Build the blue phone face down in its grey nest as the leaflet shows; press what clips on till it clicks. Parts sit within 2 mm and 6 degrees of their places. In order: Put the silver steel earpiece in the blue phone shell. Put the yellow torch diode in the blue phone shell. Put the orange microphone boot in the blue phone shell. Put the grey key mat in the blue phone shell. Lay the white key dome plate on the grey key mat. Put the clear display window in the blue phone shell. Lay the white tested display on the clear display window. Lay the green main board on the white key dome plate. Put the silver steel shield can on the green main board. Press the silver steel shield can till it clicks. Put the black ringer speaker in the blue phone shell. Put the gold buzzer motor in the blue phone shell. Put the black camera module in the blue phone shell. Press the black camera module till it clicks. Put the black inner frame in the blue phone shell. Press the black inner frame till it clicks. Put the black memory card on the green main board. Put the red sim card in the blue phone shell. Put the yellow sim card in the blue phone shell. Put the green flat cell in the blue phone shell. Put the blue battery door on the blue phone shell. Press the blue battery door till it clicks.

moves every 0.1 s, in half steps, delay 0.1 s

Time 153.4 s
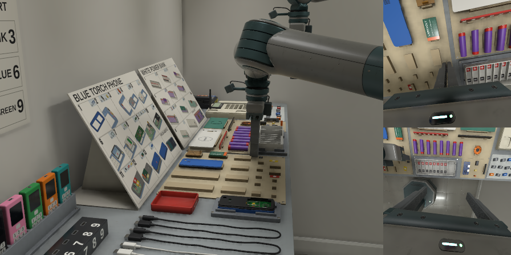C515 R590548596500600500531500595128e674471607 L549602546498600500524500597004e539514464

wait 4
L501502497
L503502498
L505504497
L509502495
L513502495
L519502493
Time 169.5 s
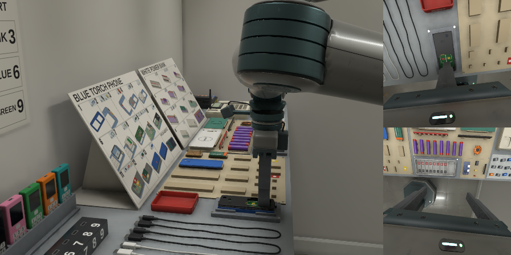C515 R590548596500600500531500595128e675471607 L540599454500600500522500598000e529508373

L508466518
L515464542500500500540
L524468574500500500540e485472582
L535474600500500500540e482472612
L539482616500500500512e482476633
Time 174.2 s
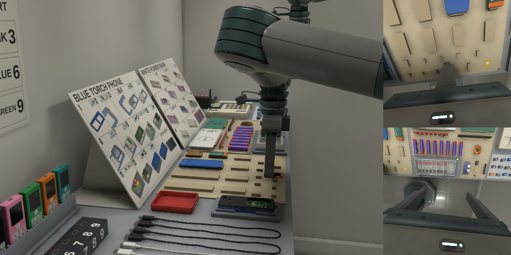C515 R591548596500600500531500595128e675471607 L553603505498600501522500598000e526508429

L519504493
L519504493
L515504494
L513502495
L511504496
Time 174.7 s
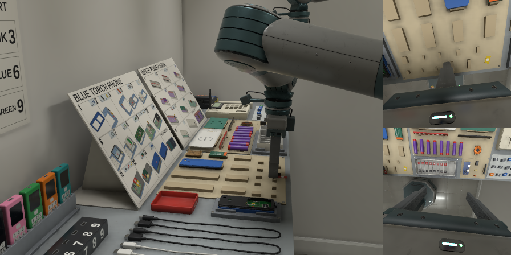C515 R590548597500600500531500595128e675471607 L555603505498600501521500598000e526508430

hold
hold
hold
L503500498500500500500
hold
hold
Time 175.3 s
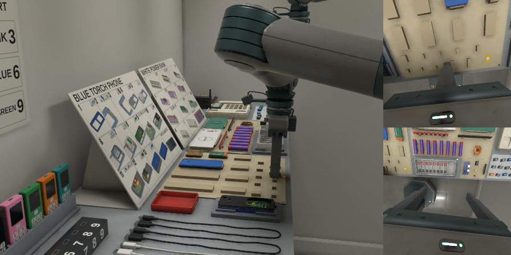C515 R590548597500600500531500595128e675471607 L556603505498600501521500598000e526507430

L503500498
hold
hold
hold
L503496498
L503492498
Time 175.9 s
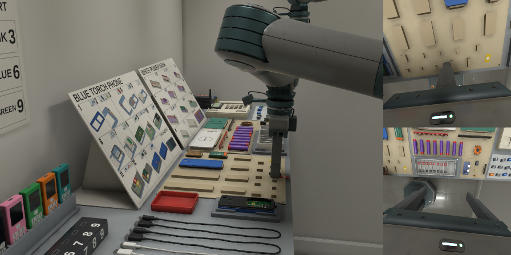C515 R590548597500600500531500595128e675471607 L556603505498600500521500598000e526507430

L502484499
L501478497
L501480497
L505486497500500500525
L523490496499498498500
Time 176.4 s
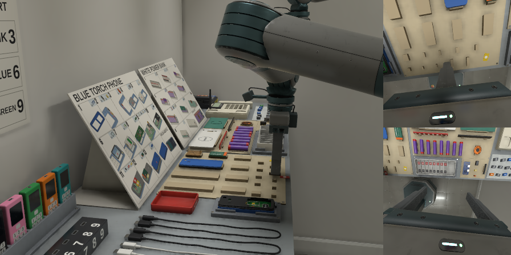C515 R590548597500600500531500595128e675471607 L557600504498600500522500598000e527506430

L543492494
L556496493501498497500
L556504493501498497500
L540512493
L522518494
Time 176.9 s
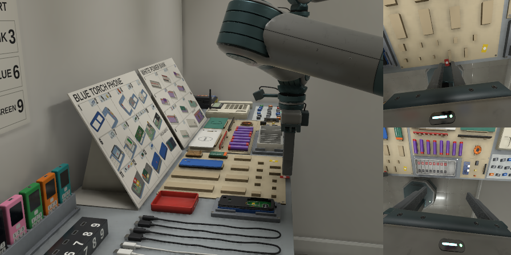C515 R590548597500600500531500595128e675471607 L564600504499600500520500598025e527505432

L510518497
L503516498499500498496
L502512499
L501508497
L501504497
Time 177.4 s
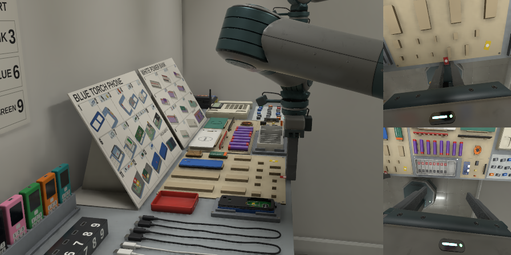C515 R590548597500600500531500595128e675471607 L567603504500600500520500598021e527507434

hold
hold
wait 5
L502498499501500502492
hold
hold
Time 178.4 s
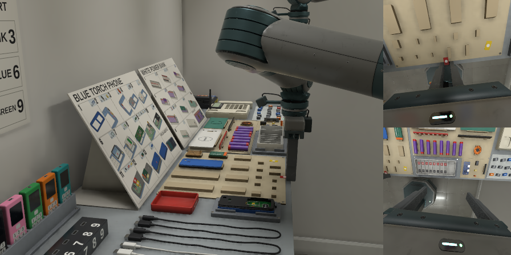C515 R590548597500600500531500595128e675471607 L567604503500600500520500598019e527508434

hold
L501496497
L501494497
L501486497e503486498
L501478497
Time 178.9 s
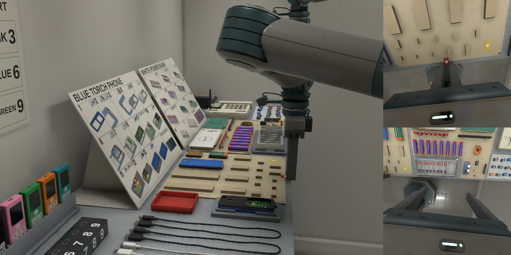C515 R590548597500600500531500595128e675471607 L567603504500600500520500598015e527508434

L495468487
L484460465
L467460436
L451462408
L439468390e487486366
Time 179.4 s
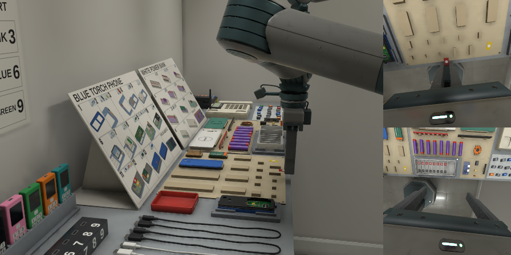C515 R590548597500600500531500595128e675471607 L563597498499600500520500598015e527503428

L434474379e492492354
L432480375499502498500e499498350
L431486373e507504348
L431492373
L431496373
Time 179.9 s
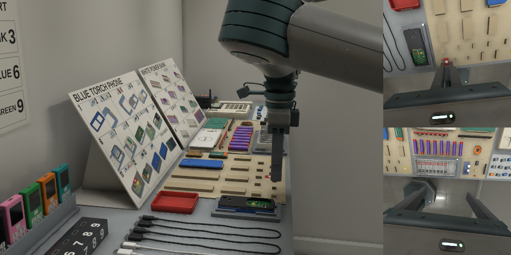C515 R590548597500600500531500595128e675471607 L549592473500600501521499598015e526501398

L437504384
L449514405498500501500e523522399
L466522434
L483526463
L493522483
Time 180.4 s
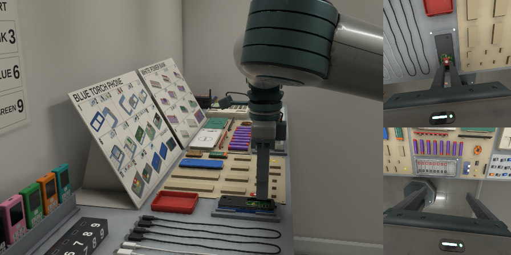C515 R590548596500600500531500595128e675471607 L538595454501600501521499598015e530506372

L499518494
hold
hold
hold
L502500499
hold
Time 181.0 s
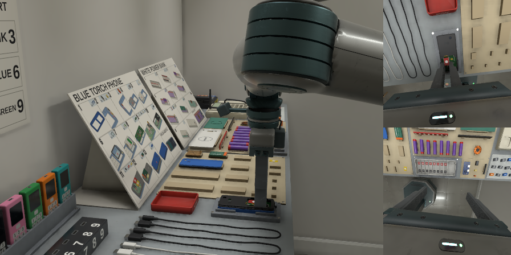C515 R590548596500600500531500595128e675471607 L538598453500600500521500598015e530508371

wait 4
L501498497
L501496497
hold
L501500497
hold
hold
hold
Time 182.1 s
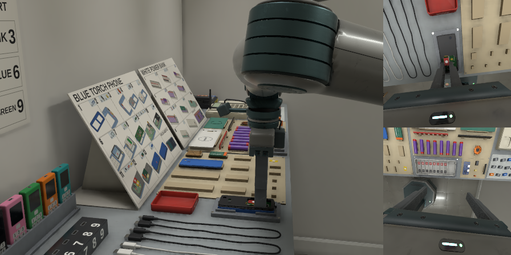C515 R590548596500600500531500595128e675471607 L537598452500600500521500598015e530508371

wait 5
L502498499500500500504
hold
hold
hold
L501498497500500500481
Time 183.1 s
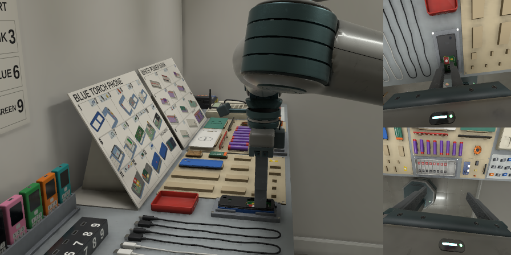C515 R590548596500600500531500595128e675471607 L537598453500600500521500598019e530508371

hold
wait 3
L500498500
L497498499
L492498502
L489498502
